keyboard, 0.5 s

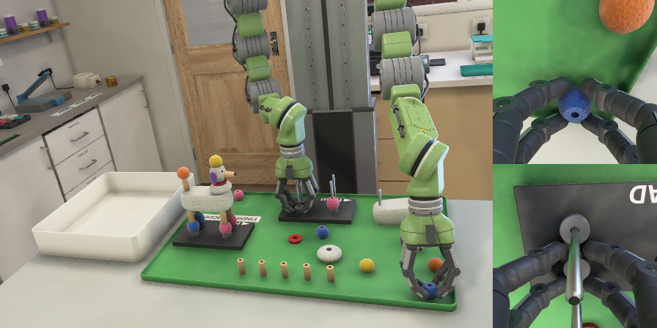R 49 610 1089, 0 100 0, 95 0 -33, 15, tips 19 -15 146, 18 15 147, -18 15 147, -18 -15 146. L 262 620 725, -4 97 -25, 99 0 -14, 8, tips 19 12 147, 18 -12 148, -18 -13 147, -18 14 147. Base. Camera 647, -6 40 92, 99 15 0

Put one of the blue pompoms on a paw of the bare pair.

R> r34 L> a3 r25 w6 x8 thumb 0 -11 -5 index 0 15 -8 middle 0 15 -7 ring 0 -15 -8
